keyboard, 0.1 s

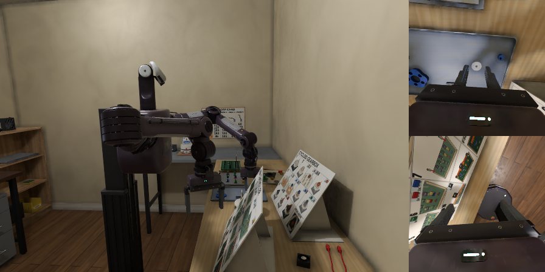R -9 381 811, 0 100 0, -95 0 -30, 110. L 245 513 1320, 0 100 0, 99 0 -12, 38. Base. Camera 545, 0 15 99, 100 3 0

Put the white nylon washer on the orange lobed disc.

L> f6 w1 x38
